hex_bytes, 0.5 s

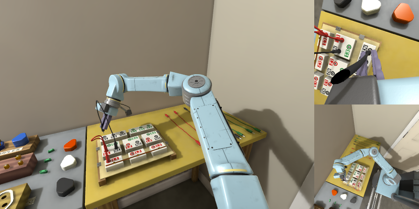R -236 327 523, -34 82 -46, -80 0 60, 10. Camera 426, -2 41 91, 100 4 0

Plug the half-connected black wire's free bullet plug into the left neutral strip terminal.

79A80D8AD800800800FF6
